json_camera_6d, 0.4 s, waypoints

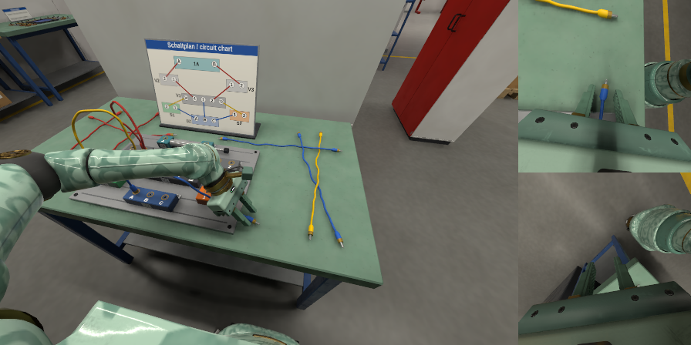R 450 142 303, -1 68 74, -71 51 -48, 34. L -29 121 521, 51 71 49, -35 69 -63, 34. Base. Head 12 47. Camera 496, 0 -68 -74
{"right": {"position": [0.450, 0.142, 0.303], "rotation": [0.704, 0.527, -0.476, -0.710, 0.514, -0.481], "gripper": 0.034}, "left": {"position": [-0.029, 0.121, 0.521], "rotation": [0.783, -0.155, -0.603, -0.351, 0.690, -0.633], "gripper": 0.034}, "base": [0.000, 0.000, 0.000], "head": [0.210, 0.826]}

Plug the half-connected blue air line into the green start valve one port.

{"right": {"position": [0.450, 0.142, 0.303], "rotation": [0.704, 0.527, -0.476, -0.710, 0.514, -0.481], "gripper": 0.034}, "left": {"position": [-0.029, 0.134, 0.536], "rotation": [0.783, -0.154, -0.603, -0.352, 0.690, -0.633], "gripper": 0.034}, "base": [0.000, 0.000, 0.000], "head": [0.208, 0.826]}
